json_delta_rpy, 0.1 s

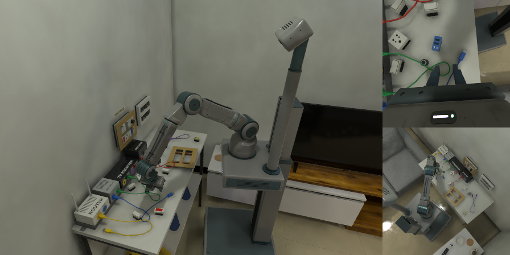R 507 249 75, -8 -40 -91, -98 20 0, 32. Camera 262 1116 961, 7 -86 -51, -100 -9 1

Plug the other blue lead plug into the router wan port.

{"arm": {"position": {"x": -8.1, "y": -2.9, "z": -1.2}, "rotation": {"roll": 0.0, "pitch": 0.0, "yaw": -4.0}}}
